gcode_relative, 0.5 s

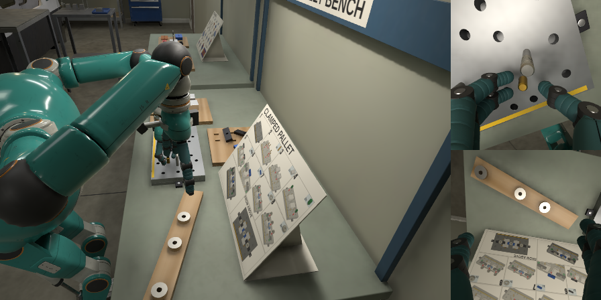R 361 -409 260, 0 0 -100, 0 100 0, 126, tips 0 -75 146, 12 74 147, -12 74 147. L 401 -78 53, 0 0 -100, -68 -73 0, 30, tips 0 24 145, 12 -23 147, -12 -23 147. Base. Camera 235 -921 663, 35 75 -56, 92 -40 3

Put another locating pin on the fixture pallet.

T2 G91 G1 X9.2 Y67.9 Z64.2 A0.0 B0.4 C10.1 S30.0
